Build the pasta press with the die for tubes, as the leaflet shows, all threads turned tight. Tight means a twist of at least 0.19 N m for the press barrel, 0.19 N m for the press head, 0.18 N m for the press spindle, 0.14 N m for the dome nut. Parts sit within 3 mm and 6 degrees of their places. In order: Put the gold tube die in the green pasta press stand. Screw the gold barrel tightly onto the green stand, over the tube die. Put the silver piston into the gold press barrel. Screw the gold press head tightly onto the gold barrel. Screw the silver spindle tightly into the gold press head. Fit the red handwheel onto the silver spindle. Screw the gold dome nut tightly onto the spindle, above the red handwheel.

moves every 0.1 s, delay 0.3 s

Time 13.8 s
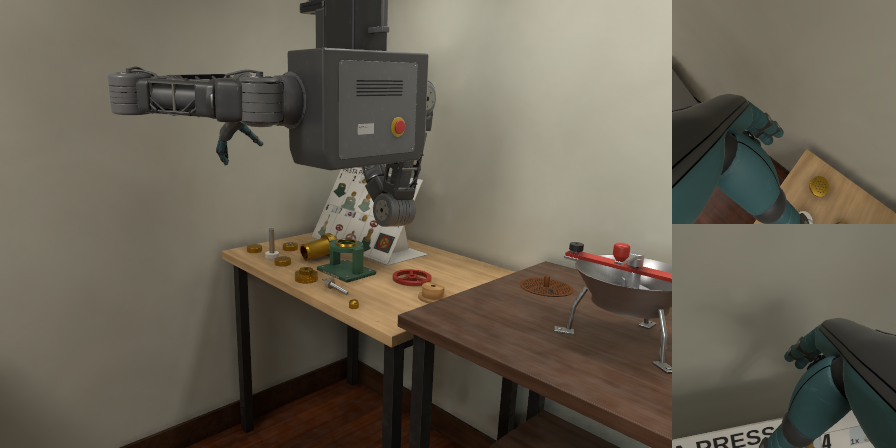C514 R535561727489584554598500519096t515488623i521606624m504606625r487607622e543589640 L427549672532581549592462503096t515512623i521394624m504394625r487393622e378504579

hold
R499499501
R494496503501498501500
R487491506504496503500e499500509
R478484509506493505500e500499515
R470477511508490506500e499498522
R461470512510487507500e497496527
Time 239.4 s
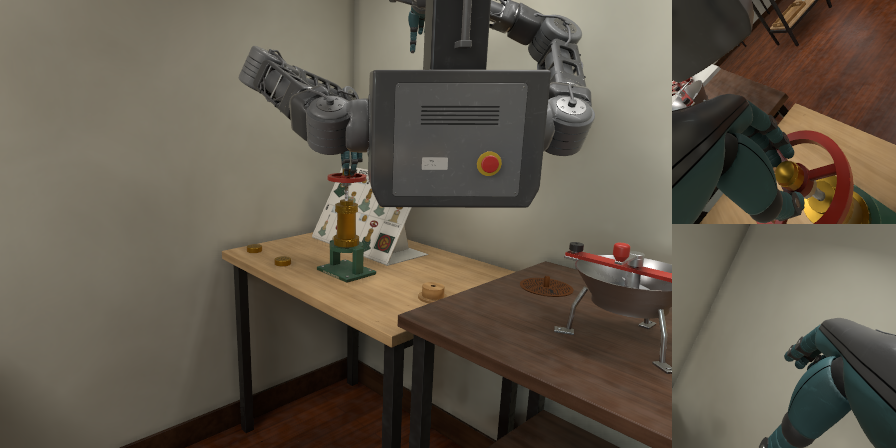C514 R557466662501585553520448583096t515488623i521606624m504606625r487607622e636472606 L508560647499600500468500595036t515479624i524428625m506428625r490459566e453491605

L499500499500447500500
L499501499500448500500e468515461
L500500499501461499500
L501500499501482499500
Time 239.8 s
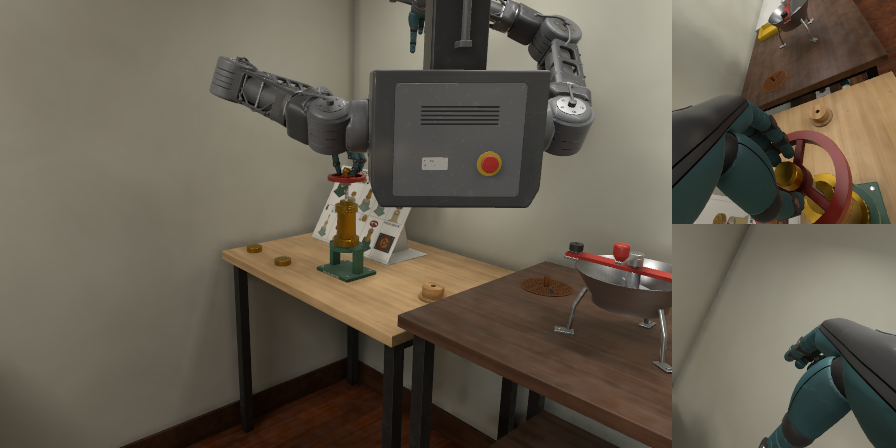C514 R557466662501585553520448583096t515488623i521606624m504606625r487607622e636473606 L507561647499600499409500542036t515479624i524428625m506428625r490459566e436496593

hold
Li500501500m500501500
Lt500489500i500512500m500511500
hold
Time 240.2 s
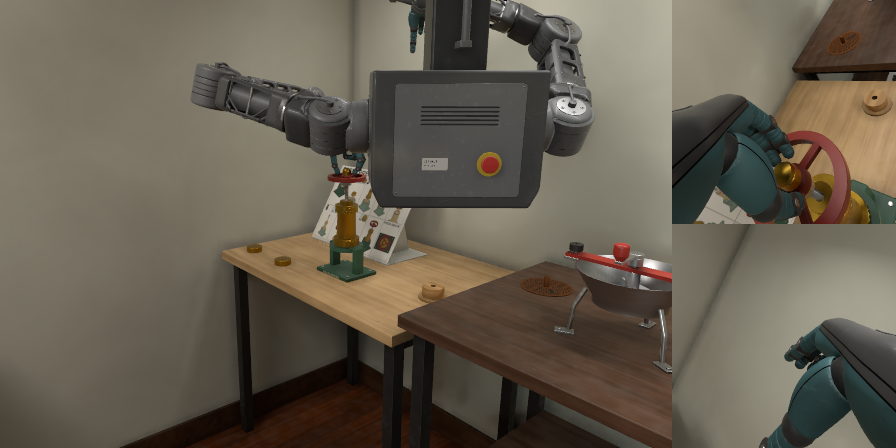C514 R557466662501585553520448583096t515488623i521606624m504606625r487607622e636473606 L507561646500600500400500498036t515479624i524428625m506428625r490459566e427501581

Lt500492500i500505500m500504500
Lt501496499i499501499m500502499r500500499
Lt502487496i499505498m500506497r500500497
Lt502486495i499507497m500508496
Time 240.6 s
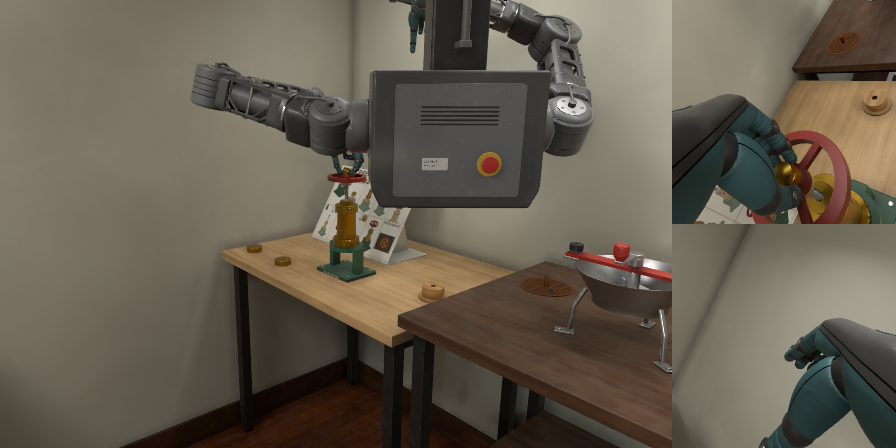C514 R557466662501585553520448583096t515488623i521606624m504606625r487607622e636473606 L507561646500600500400500499019t515471624i524437626m506436626r490459566e427501581

L500500501500514500500t501487496r500500497
L500500501500535500500t501485496i499508498m500510497r500500497
L500499501500549500500t500486496
L500500501499553500500t500484495i498509498r500500497
L501500501500553500500t500482494i498510497m499511496r500500497e534495538
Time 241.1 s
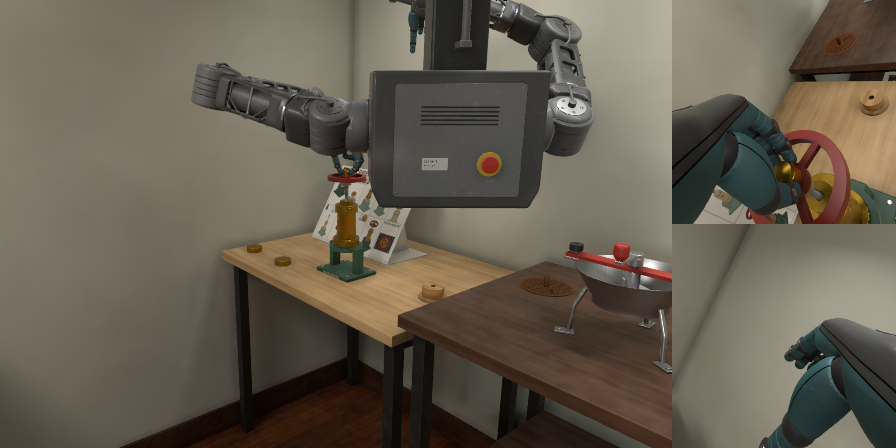C514 R557466662501585553520448583096t515488623i521606624m504606625r487607622e636473606 L507561646500600500400500507017t516469623i524437625m506436625r490459563e428501582

L501500501500553500500t500485495i498508497m499509496
L501500501500553501500t500483494i499509497m499510496r500499497
L502500501500553501500t500480493i499510497m500511495
L502500500501553500500t501477492i498511497m500512495e529494519
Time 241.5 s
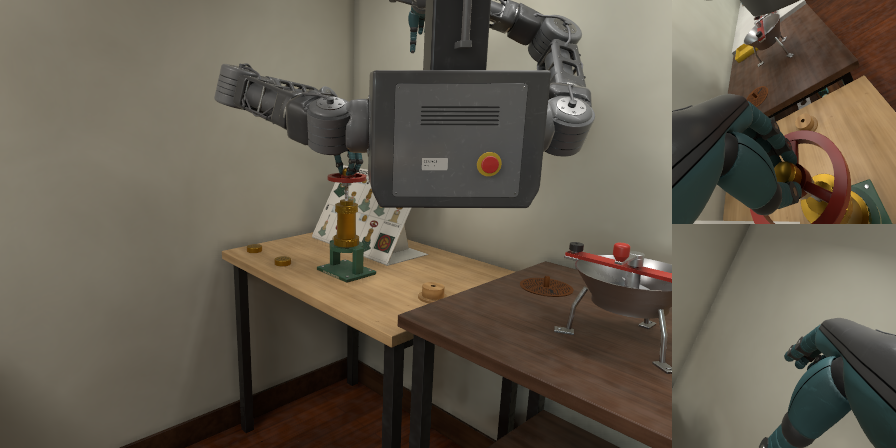C514 R557466662501585553520448583096t515488623i521606624m504606625r487607622e636472606 L507561646501600500432501573017t516469624i524438625m506436625r490459559e440500598

L502500500501554500500r500499499e526488513
L502500500501554501500t500477492e526476507
L502500499501553501500i498511496r500499499e522473502
L502500499500553500500
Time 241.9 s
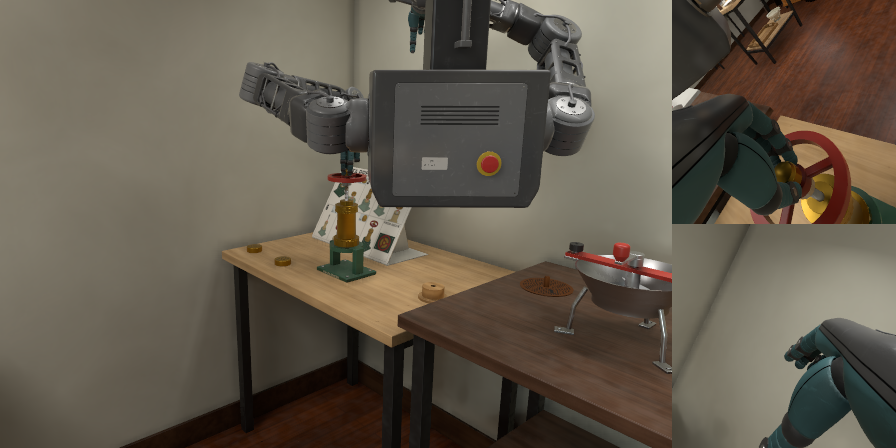C514 R557466662501585553520448583096t515488623i521606624m504606625r487607622e636473606 L507561647501600499505501600016t516469624i524438625m506437625r490458557e453499609

L502500498500554500500
L502500498501554500500
L501500498501554500500
L501500498500554500500
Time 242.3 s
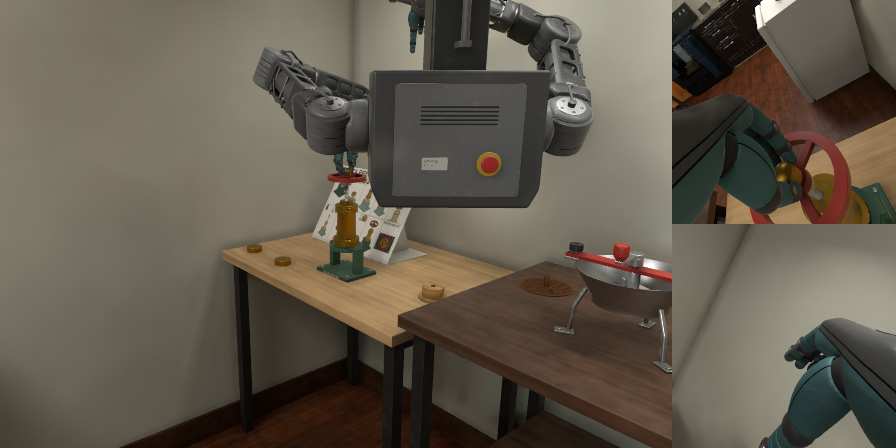C514 R557466662501585553520448583096t515488623i521606624m504606625r487607622e636473606 L507561647500600499575501567016t516469624i524438625m506437625r490457556e461490610

L501500498500554499500t498478492
L500500497501553499500e469497476
L500500497501553499500
L500500497500554500500
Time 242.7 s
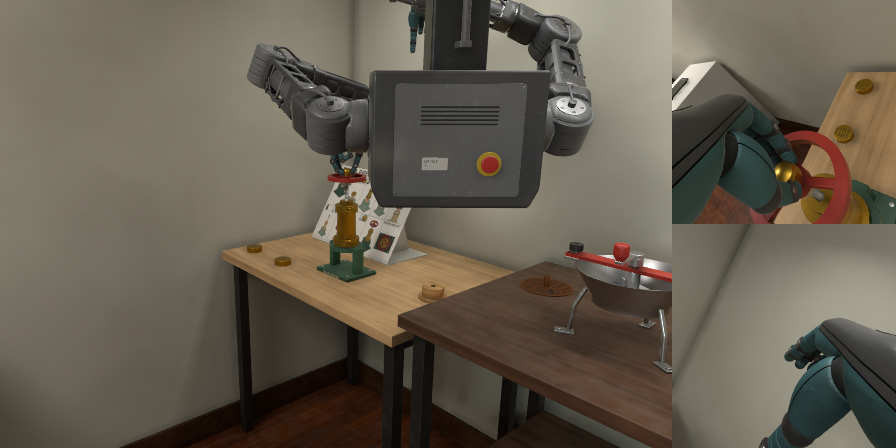C514 R557466662501585553520448583096t515488623i521606624m504606625r487607622e636473606 L508561647500600499600500493016t516469624i524438625m506437625r490457555e456489607

L499500497500554500500
L499500497500554499500e456521456
L499500497500554499500
L499500498501552499500
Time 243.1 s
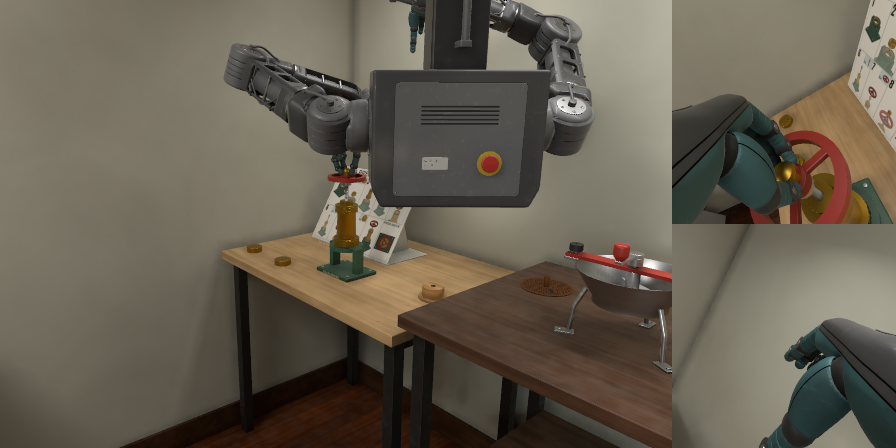C514 R557466662501585553520448583096t515488623i521606624m504606625r487607622e636472606 L508561646499600499565500424016t516469624i524438625m506436625r490457555e442490596

L499500498501547499500
L499500499501540499500
L499499499500524498500
hold
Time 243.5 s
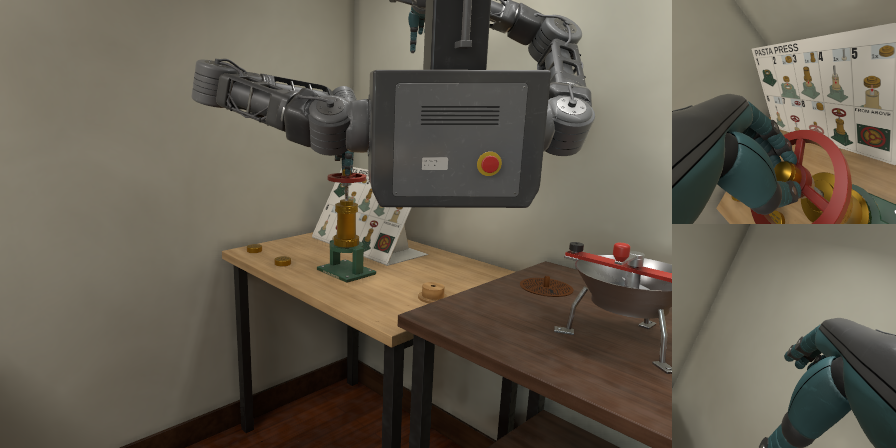C514 R557466662501585553520448583096t515488623i521606624m504606625r487607622e636473606 L508561646499600499492499400016t515468624i524438625m506436625r490457555e426500578

hold
Lt499480492i499510496
Lt499490497i499505499m500506498
Lt500501500i499500500m500499500
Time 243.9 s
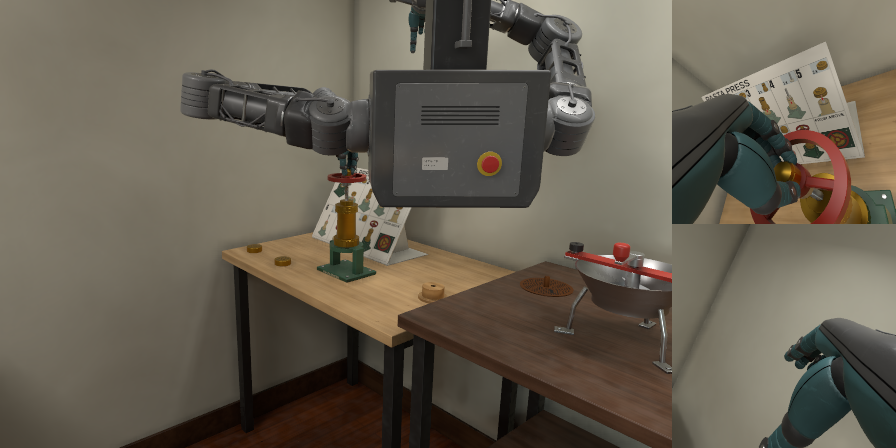C514 R557466662501585553520448583096t515488623i521606624m504606625r487607622e636473606 L508561646499600499456499410016t515468624i524438625m506436625r490457555e422505572

Lt500502500i499498500m500498500
Lt500504500i500496500m500496500
Lt500508500i500492499m500493499r500501503
Lt500508500i500491499m500493499r500502506
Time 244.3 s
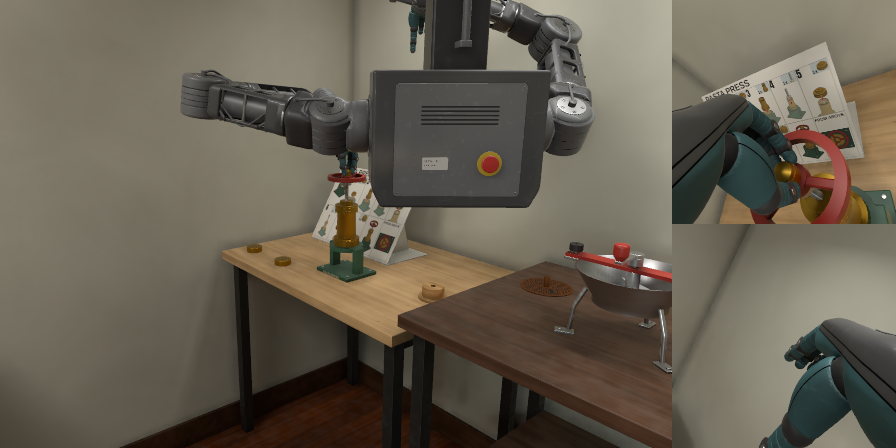C514 R557466662501585553520448583096t515488623i521606624m504606625r487607622e636472606 L507561646500600499456499410018t515469624i524437626m507435626r490457555e422505572

L501500500501500500500i500494500m500496500r500503507
Lt500502500i500498500r500502506
L500500499500489500500m500501500r500500505
L500500499499471500500i500501500e506497514
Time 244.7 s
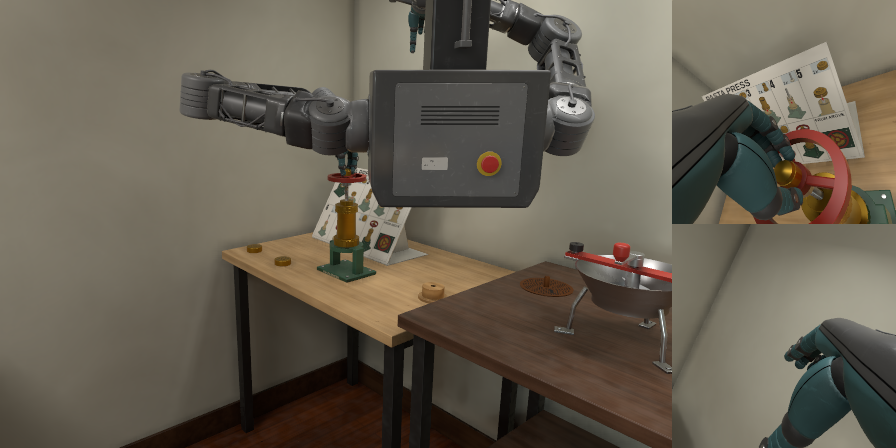C514 R557466662501585553520448583096t515488623i521606624m504606625r487607622e636472606 L507561646500600499456499410032t515476624i524429625m507428625r490458558e422505572

L501500500499459500500
L502500501500453500500r500500501
L501499501501449500500e531475541
L501499501500447500500
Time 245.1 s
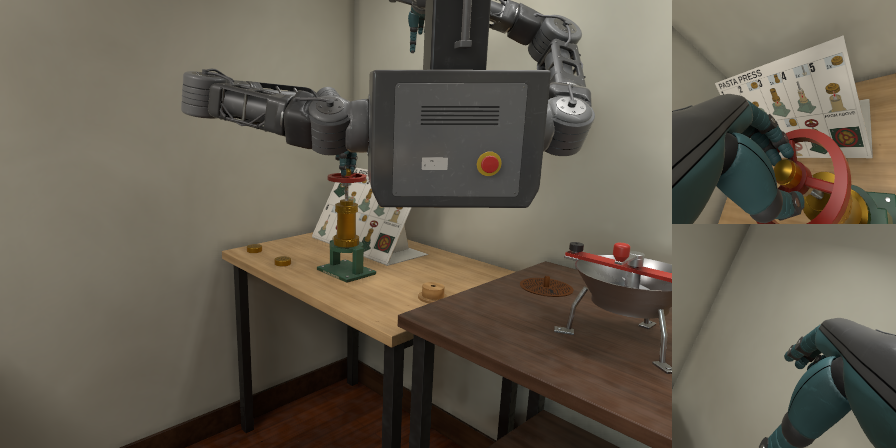C514 R557466662501585553520448583096t515488623i521606624m504606625r487607622e636473606 L507561646500600499475499403036t515478624i524427625m507428625r490460565e423505574

L501500501500445501500
L501500500499445501500e543485539
L501500500499445501500e545478530
L500500500499445501500e545471521
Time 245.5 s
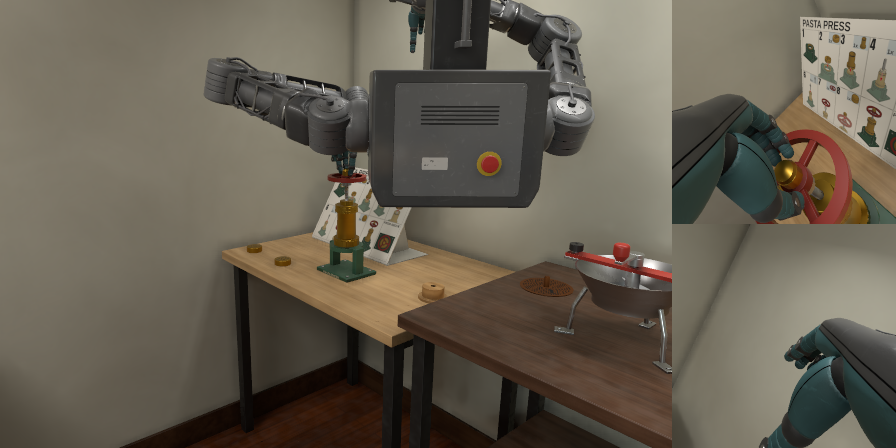C514 R557466662501585553520448583096t515488623i521606624m504606625r487607622e636472606 L508561646501600499547499412035t515478624i524428625m507428625r490460566e435496591

L500499501500445501500e539478516
L500499502500445500500
L500500501500445500500e517505512
L499500501500446500500
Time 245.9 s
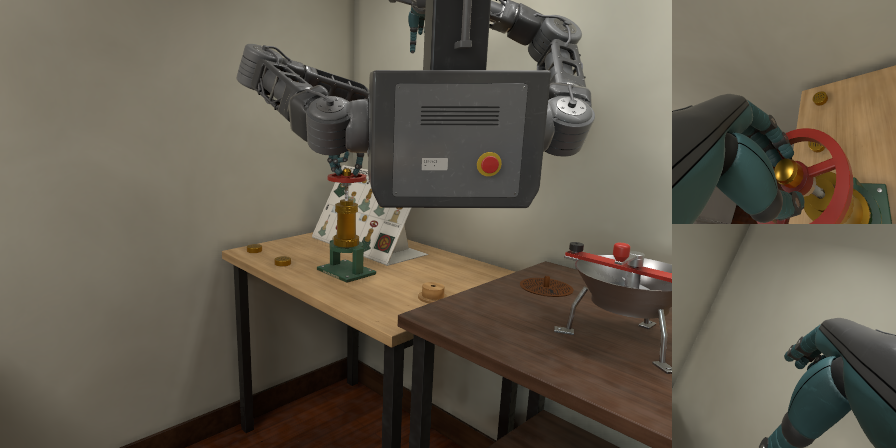C514 R557466662501585553520448583096t515488623i521606624m504606625r487607622e636473606 L508561646500600499597500474035t515478624i524428625m507428625r490460566e453487604

L499500501500446500500
L499501500500446500500e497508503
L499501500500446500500
L499500500500445500500
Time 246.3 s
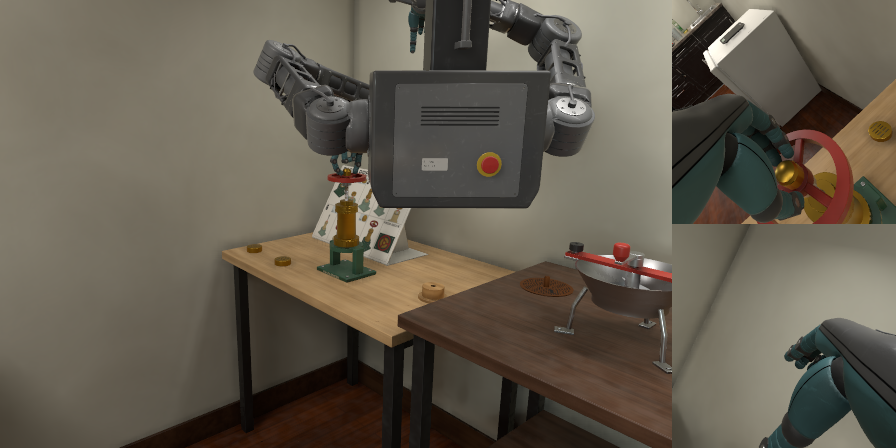C514 R557466662501585553520448583096t515488623i521606624m504606625r487607622e636473606 L508560646500600499585500553035t515478624i524428625m507428625r490460566e462487609

L499500500499445500500
L499500500500446500500
L499500500500446500500
L498500499500446500500
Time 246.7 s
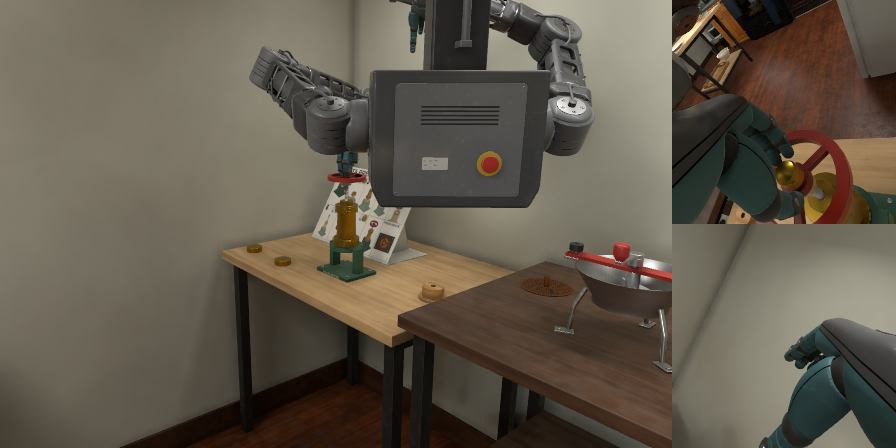C514 R557466662501585553520448583096t515488623i521606624m504606625r487607622e636473606 L508561647500600500519500598035t515478624i524428625m507428625r490460566e458491609

L499500499500446500500e461511468
L499500499500445500500e460516464
L499501499500449499500
L500500499500469499500
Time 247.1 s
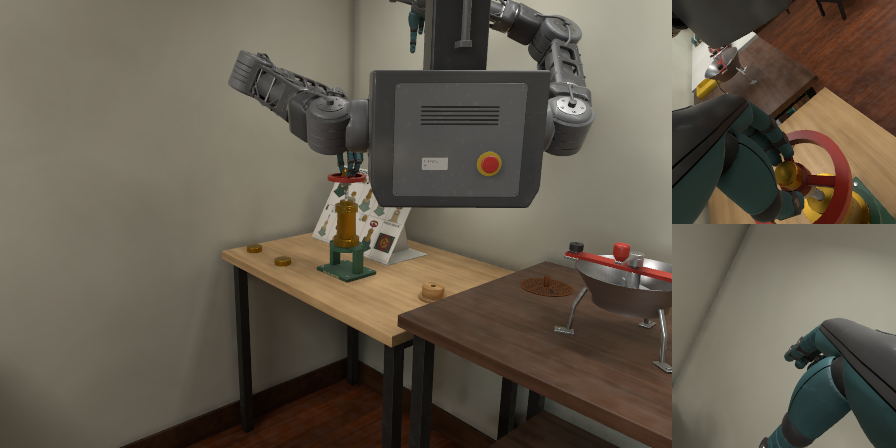C514 R557466662501585553520448583096t515488623i521606624m504606625r487607622e636473606 L507561647500600500441500581035t515478624i524428625m507428625r490460566e445493600

L501500499500489499500e492505491
hold
Lt500495500i500505500m500506500
L499500500t500489500i500511500m500512500
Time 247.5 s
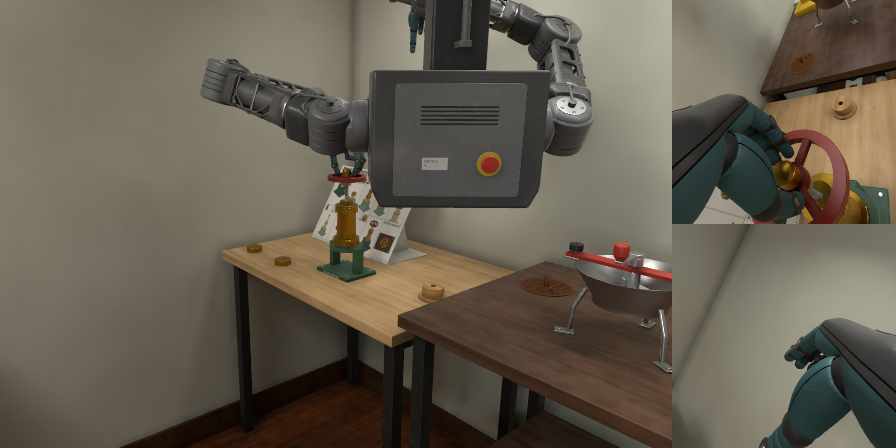C514 R557466662501585553520448583096t515488623i521606624m504606625r487607622e636473606 L507561646500600499403500526035t515478624i524428625m507428625r490460566e431498587

Li500511500
Lt501491498i499504499m499504498r500500499
Lt502480493i499507497m499509495r500500497
Lt504468485i498512495m499515492
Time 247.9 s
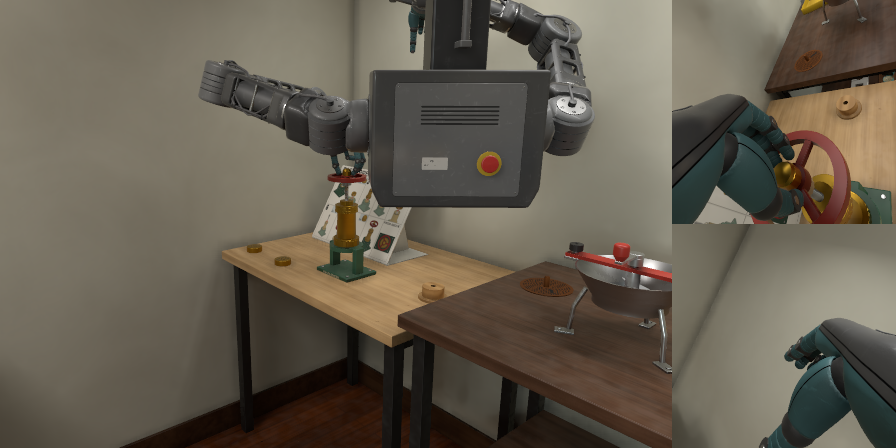C514 R557466662501585553520448583096t515488623i521606624m504606625r487607622e636472606 L507561646501600500403501525026t515474624i524432625m507433625r490460566e431499586

L500499500500503501500t503476490i499510496m500512494r500500497
L501499500500521501500t503475490i498512496m499515494r500500497
L501500501500541500500
L501500501500550500500r500500497
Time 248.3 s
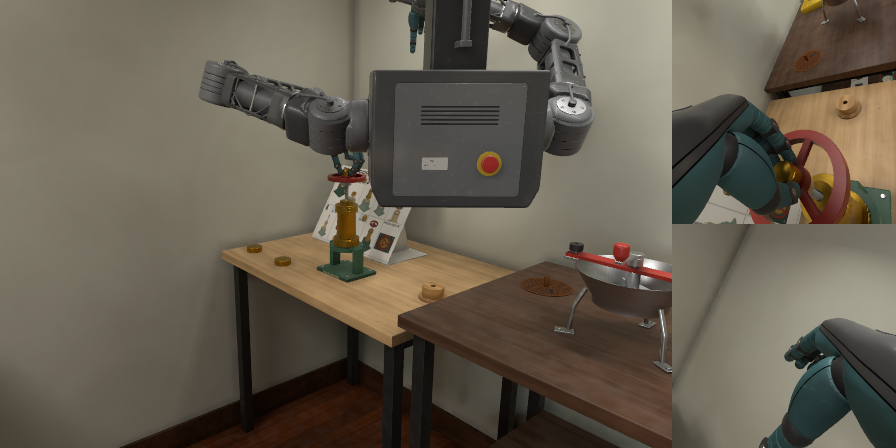C514 R557466662501585553520448583096t515488623i521606624m504606625r487607622e636472606 L507561646501600500403501525017t515468623i524437624m506435625r490460564e431499586

L501500501500552500500t500471487i498514495m500516493r500500497
L501500500500553500500t500467484i498516494m501517492e534496530
L502500500500553500500t501464481i497517493m500519491r500499497
L502500500500552501500i497517494
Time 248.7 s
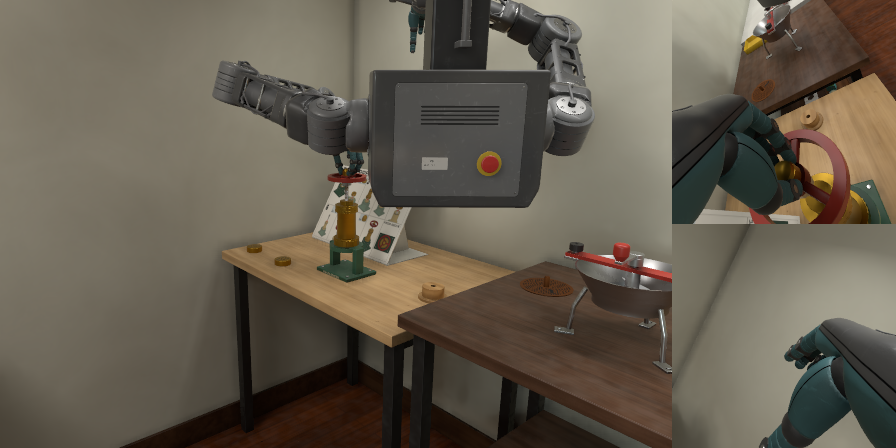C514 R557466662501585553520448583096t515488623i521606624m504606625r487607622e636472606 L507561647500600500427500568015t518468623i523438624m505437624r490460561e439499597

L502500500500552501500t500464482
L502500499500552500500r500499499e524486510
L502500499500552500500e522477504
L502500498500553500500e519473499
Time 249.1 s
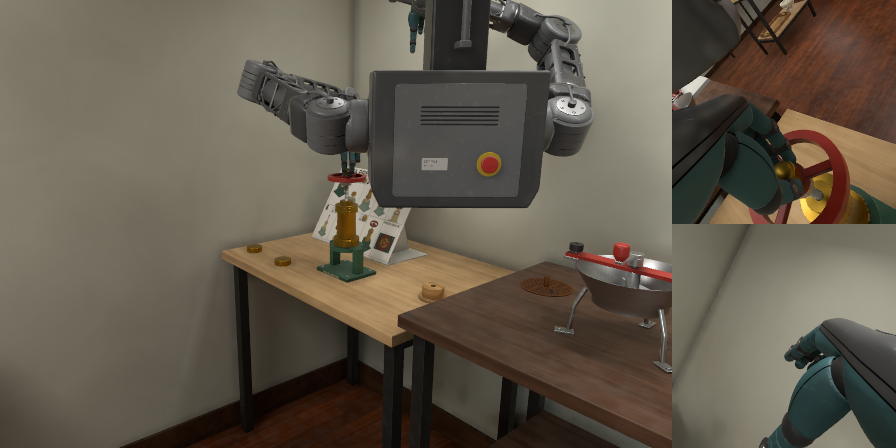C514 R557466662501585553520448583096t515488623i521606624m504606625r487607622e636473606 L507561647500600500495500600014t518467623i523438624m504437624r490459557e452498608

L502500498500553500500t498466483r499499500
L502500498500553500500t497466483m503517492e501486494
L501500497501552500500
L501500497501552500500t496467484i498516494m502517492
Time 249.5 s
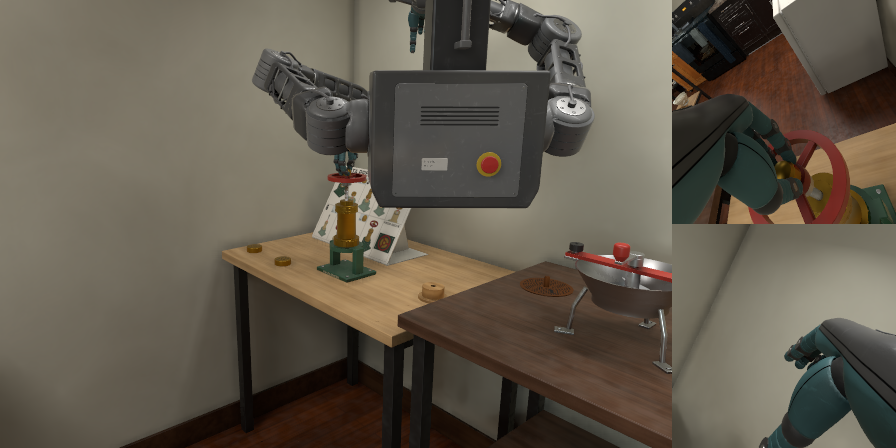C514 R557466662501585553520448583096t515488623i521606624m504606625r487607622e636473606 L507561647501600499567500575014t518467623i523438625m503438624r490458556e461490610

L501500498500553500500t497468485m499517492
L500500497500553500500t497469486i497514495m499517493e475495480
L500500497500552500500t498471486i497513495m499517492
L499500497500552500500t498471487i497512495
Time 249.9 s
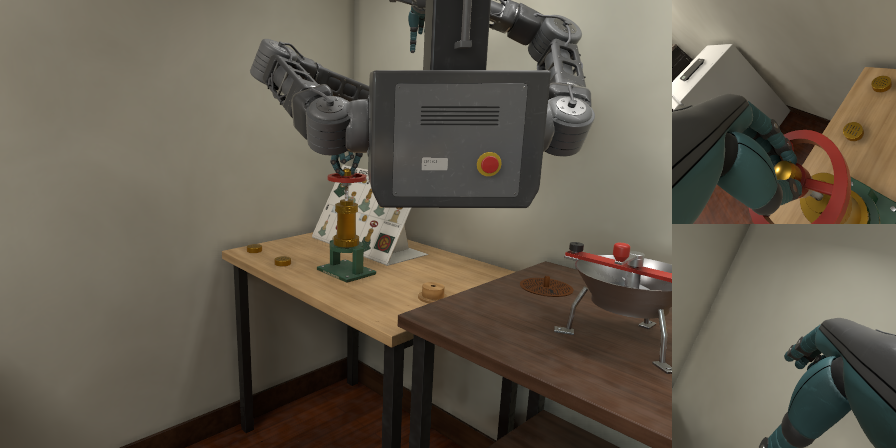C514 R557466662501585553520448583096t515488623i521606624m504606625r487607622e636473606 L508561647500600500600500507015t516467623i524438624m507436625r489457556e459486607

L499500497500553499500t498472488m499516493
L498500497500553499500t499471487
L498500497500552500500t499470486i498513495m500517492
L499500498500552500500t497468485i498515494
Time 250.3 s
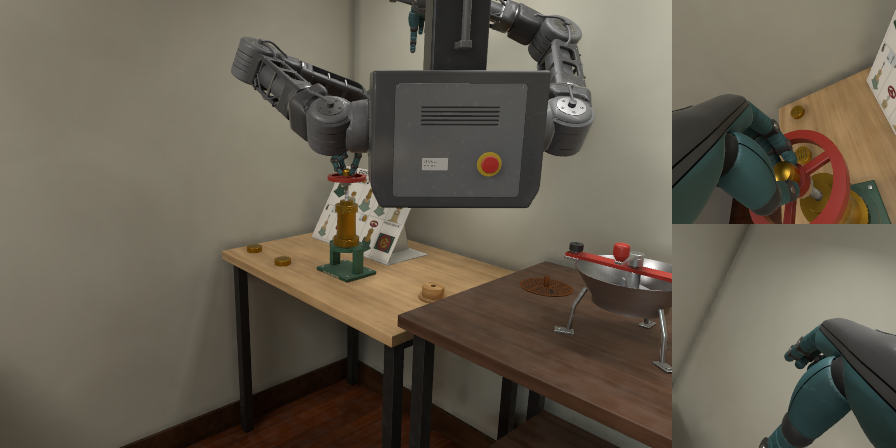C514 R557466662501585553520448583096t515488623i521606624m504606625r487607622e636473606 L508561647500600499576500435015t514467623i524439624m506436625r489457556e446486598

L499499498501549499500t496466483i497518493m499518491
L499499498501532499500t494465482
L499499499501513499500m499520490
Lt491468483m500521490
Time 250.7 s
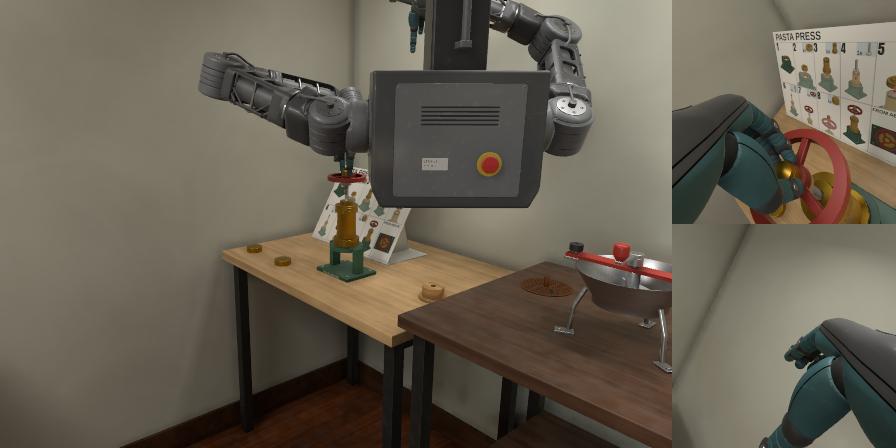C514 R557466662501585553520448583096t515488623i521606624m504606625r487607622e636473606 L508561646499600498510499400015t519467623i524437625m507436625r489457556e429496582

hold
Lt490469484
hold
Lt489470484i498515494m500520490
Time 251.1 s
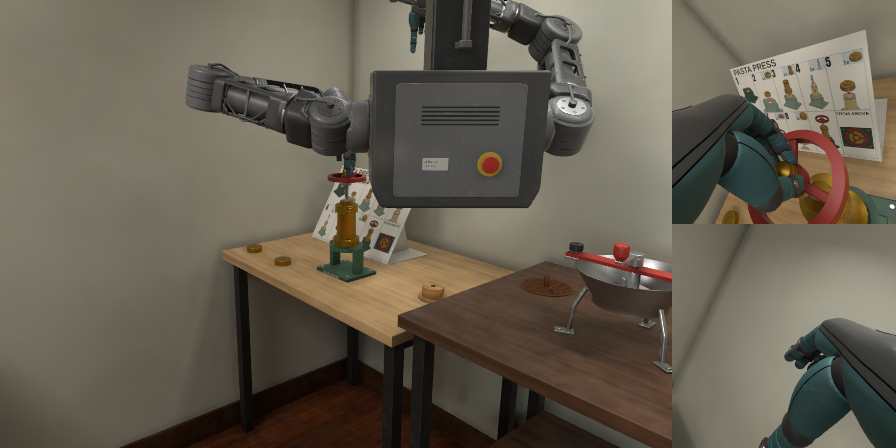C514 R557466662501585553520448583096t515488623i521606624m504606625r487607622e636473606 L508561646499600500482500402012t521465623i524439624m505436625r489457556e424501576

Lt488471485i498514495m500519491
Lt493474488i498512496m500517493
Lt494488495i498505498m500508497
Lt500501500i499499500m499500500
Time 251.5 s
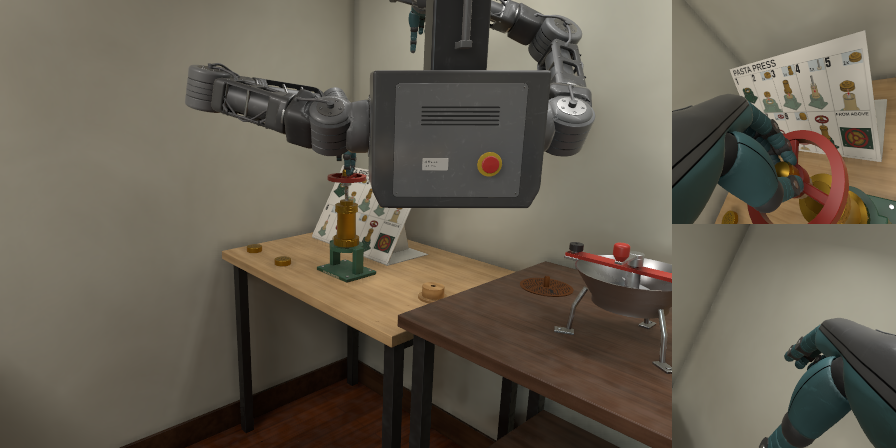C514 R557466662501585553520448583096t515488623i521606624m504606625r487607622e636473606 L508561646500600500481500402013t520465623i524439624m506435625r489457556e424501576

Lt500502500i499497500m500498500
Lt499504500i500496500m500496500
Lt497511500i500491500m501492499r500501503
Lt494512501i500490501m501491500r500501505
Lm500497500r501501505
Lt497503501i500499501r501501505
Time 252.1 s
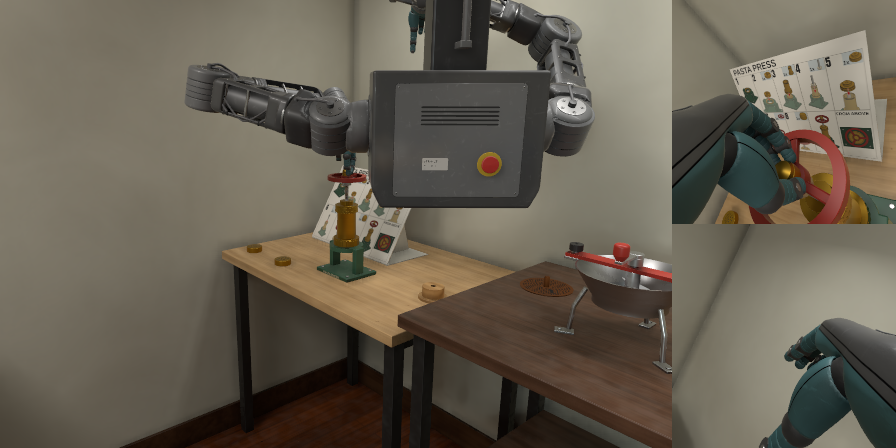C514 R557466662501585553520448583096t515488623i521606624m504606625r487607622e636473606 L508561646500600500481500402019t521468623i524435625m506433625r489457556e424501575

L500494500r500501505
L500485499t499502500i500499500m500498500r500501504
L500479496t499514500i500486500m500485500e500493495
L499478492t499517500i500484500m500483500e499493492
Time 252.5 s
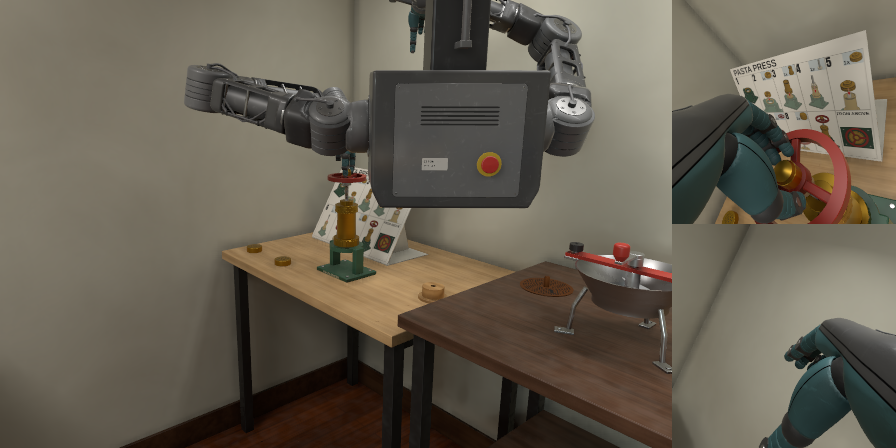C514 R557466662501585553520448583096t515488623i521606624m504606625r487607622e636473606 L507561646500600500481500402038t516479624i524426626m506427625r490458562e424501575

L498478485
L498478477499500500500
L498480476
L498483479
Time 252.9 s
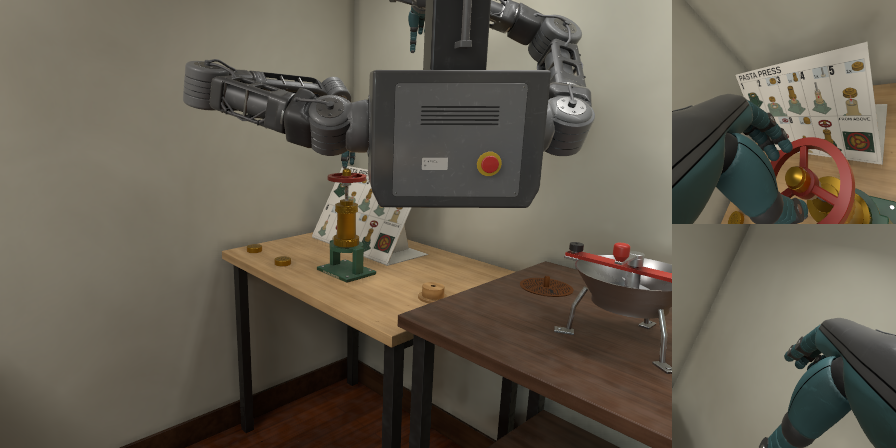C514 R557466662501585553520448583096t515488623i521606624m504606625r487607622e636473606 L507553644500600500481500402058t515489625i524416626m506416625r490459566e424499573

L498489487
hold
hold
hold
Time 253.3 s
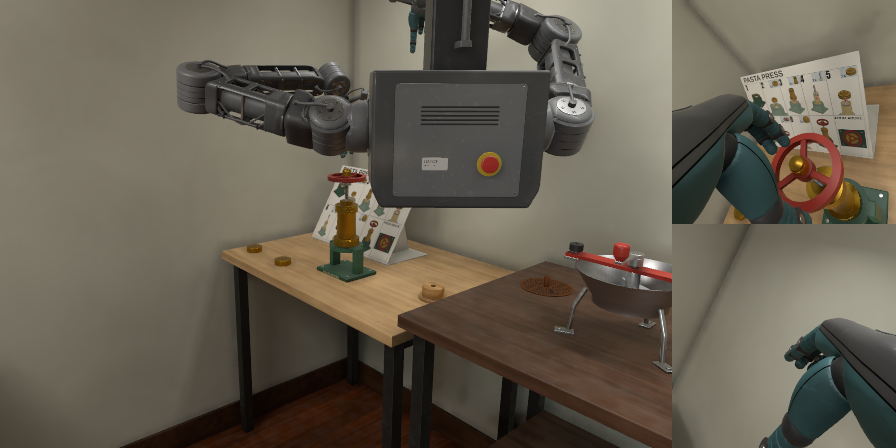C514 R557466662501585553520448583096t515488623i521606624m504606625r487607622e636473606 L506544635500600500481500402070t515496624i524411626m506411625r490459566e421501567

hold
hold
hold
hold
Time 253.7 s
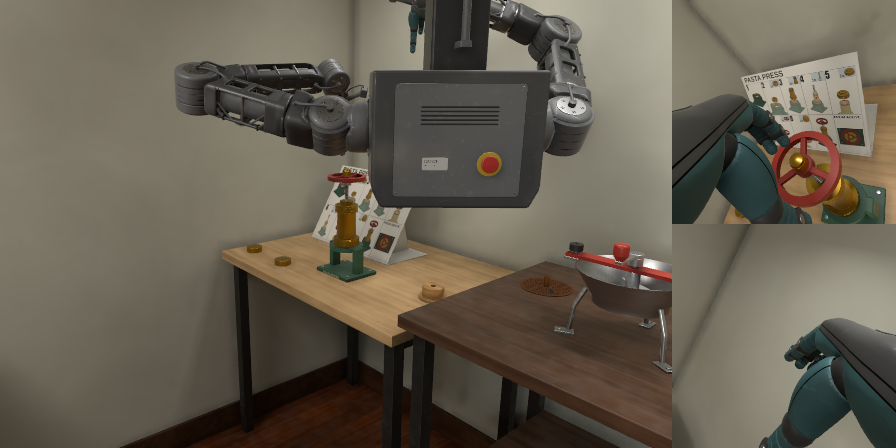C514 R557466662501585553520448583096t515488623i521606624m504606625r487607622e636473606 L506543633500600499481499402070t515496624i524411626m506410625r490459566e421501566

hold
hold
hold
hold
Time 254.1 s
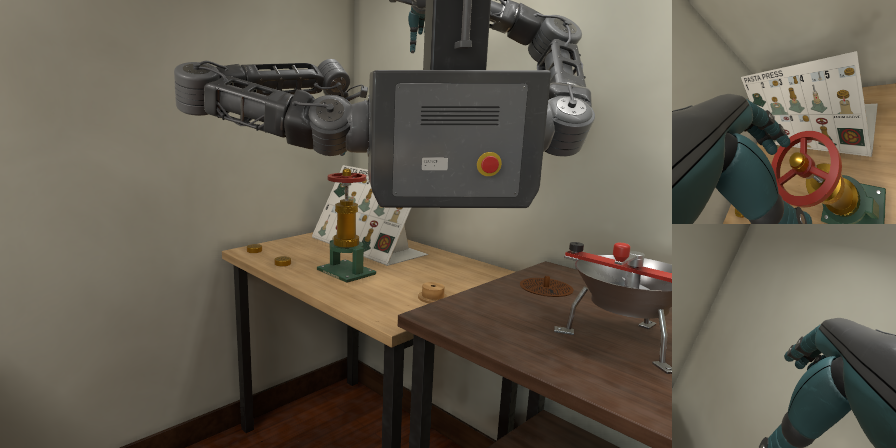C514 R557466662501585553520448583096t515488623i521606624m504606625r487607622e636473606 L506544633500600499481499402070t515496624i524411626m506410625r490459566e421501566

done
